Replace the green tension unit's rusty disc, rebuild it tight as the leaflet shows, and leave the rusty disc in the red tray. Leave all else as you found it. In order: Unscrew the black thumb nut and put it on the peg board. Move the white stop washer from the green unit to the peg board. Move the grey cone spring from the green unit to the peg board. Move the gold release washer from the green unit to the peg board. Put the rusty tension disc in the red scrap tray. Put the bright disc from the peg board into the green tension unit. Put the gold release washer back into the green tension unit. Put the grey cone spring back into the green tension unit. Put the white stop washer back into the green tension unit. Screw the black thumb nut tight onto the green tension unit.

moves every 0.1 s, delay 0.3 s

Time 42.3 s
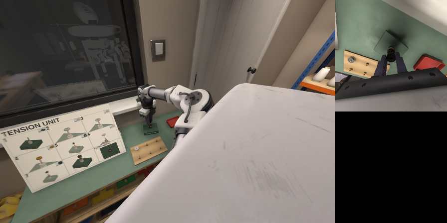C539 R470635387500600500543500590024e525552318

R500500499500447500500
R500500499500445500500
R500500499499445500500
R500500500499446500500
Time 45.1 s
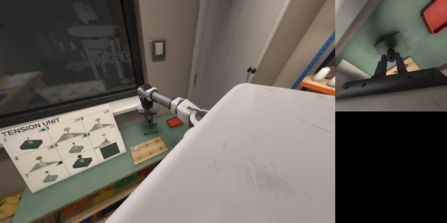C539 R470634387500600500599500511024e532573320

hold
R500499500500500500500
R500500500
hold
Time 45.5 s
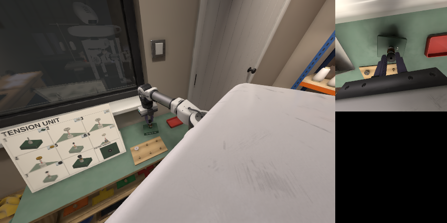C539 R470634387500600500582500557024e532573320

R500499500
R500494500
R500489497500501500500
R502488484500506500500
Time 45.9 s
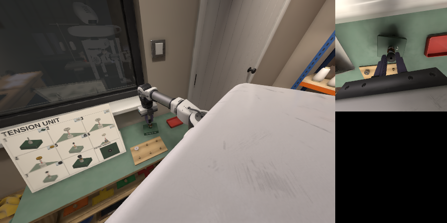C539 R470634387500600500582500557024e532573320

R504490469500511500500
R505498457500513500500
R505507451499514500500
R505514450499514500500
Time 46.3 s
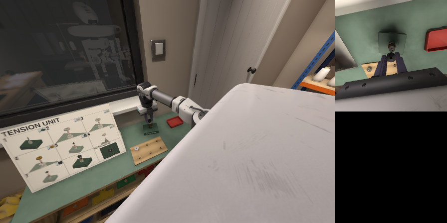C539 R471629382500600500586500551024e534571318

R505516450499514500500
R505517450499514501500
R506516452499513501500
R504513461500510500500
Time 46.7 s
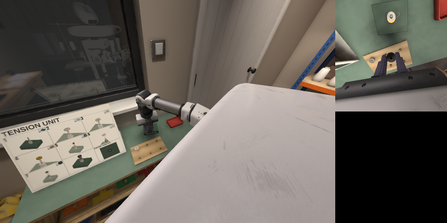C539 R473633361501600501594499533024e546569310

R503510472500507500500
R501506485499504500500
hold
hold
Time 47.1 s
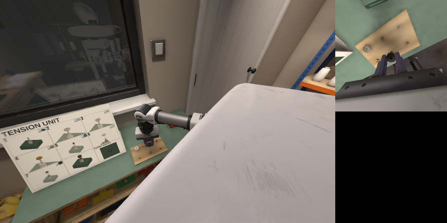C539 R475639343500600501599500516024e555570301

hold
R500507500
R500515500
R500518500
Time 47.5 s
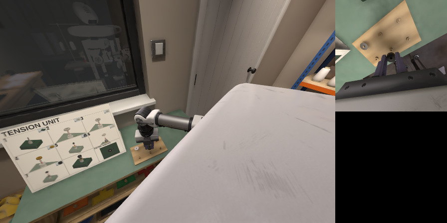C539 R476640340500600500599500514024e556570300

R500516500
R500514500
R500512500
hold
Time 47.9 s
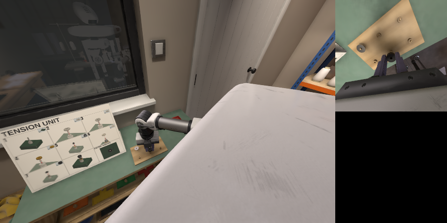C539 R476646340500600500599500514024e556573300

R500502500
hold
hold
R500500500500500500514
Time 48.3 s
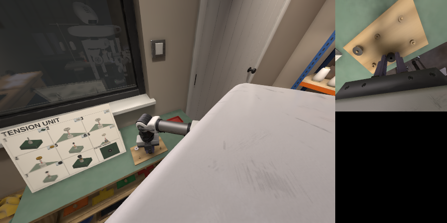C539 R476650340500600500599500514024e556575301

R500500500500500500510
hold
hold
hold
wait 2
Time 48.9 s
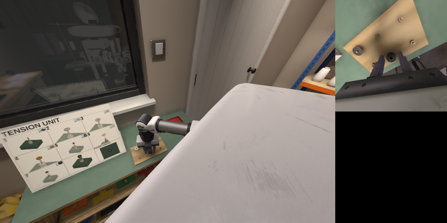C539 R476650340500600500599500514038e556575301

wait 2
R500493500
R500485503501500500494e500495499
R499477514505500500500e499493500
R497472527508500501500e498489501
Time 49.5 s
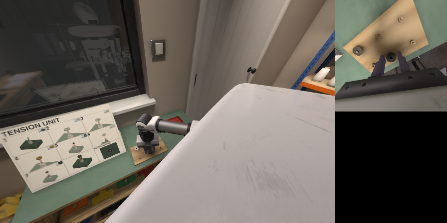C539 R476649340500600500599500514034e556575301

R495473539510500502500
R495477547511500502500
R495479551512500501500
R494481551512500501500
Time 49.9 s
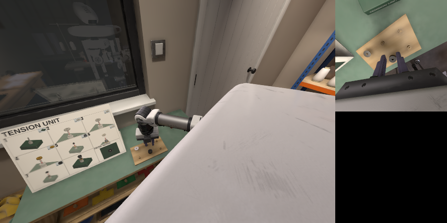C539 R475639349499600508599500514028e555572301

R494487552512500501500
R495493551512500501500
R495499542509500501500
R496501530507500501500
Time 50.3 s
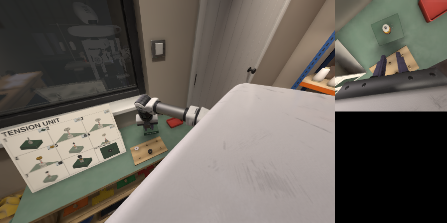C539 R472630371497597525599500514028e551569305

R498502515
R500501504
hold
hold
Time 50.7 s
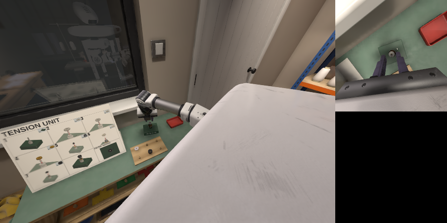C539 R470630387495593536599499514028e545570310

R500511500
R500521500
R500520500
R500512500
hold
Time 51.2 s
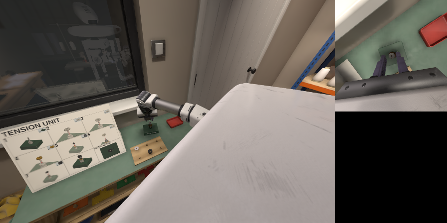C539 R470631387495593537599499514028e545571310

R500502500
R500501500500500500487
hold
hold
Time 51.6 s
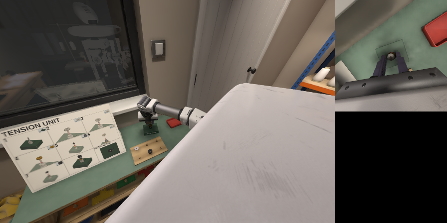C539 R470637387495593537599499514028e545574311

hold
hold
hold
hold
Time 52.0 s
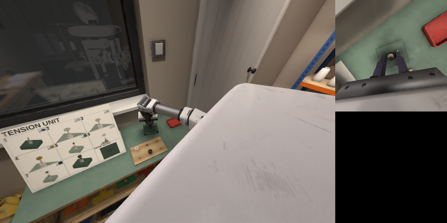C539 R470638387495593537599499514028e545574311

R500500500500500500496
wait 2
R500494500
R500488500
R500484500
R501483498
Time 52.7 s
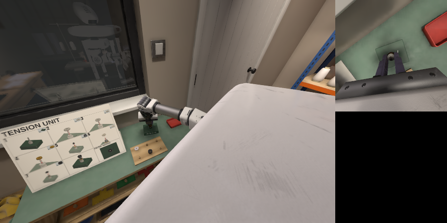C539 R470637387495593537599499514018e545574311

R507485486499501500500
R514490473499503500500e518495483
R518505465498504500500
R518520463498504500500
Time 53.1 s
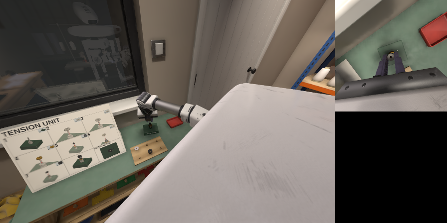C539 R470630386495593537599500514018e545571310

R517531465498503500500
R515534469498503500500
R512528477
R508520484499502500500
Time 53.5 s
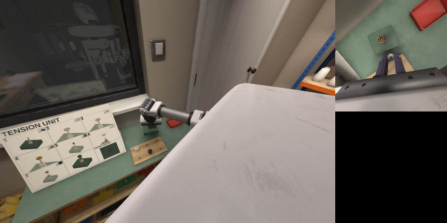C539 R478634371497594535600500508018e554570302

R504510491
R501503497
hold
hold
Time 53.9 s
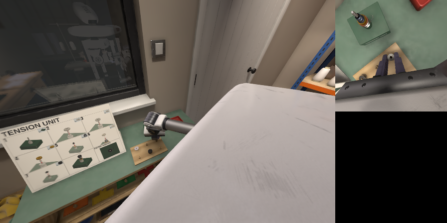C539 R483645362498594534600500505018e560575296

R500506500
R500512500
R500514500
R500512500
hold
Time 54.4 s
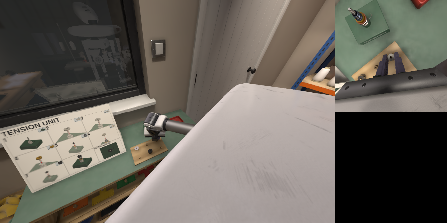C539 R483646362499594534600500505018e560575296

hold
R500500500
hold
R500500500500500500514
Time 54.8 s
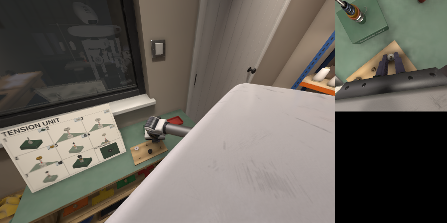C539 R483651362499594534600500505018e560578296

R500500500500500500510
hold
hold
hold
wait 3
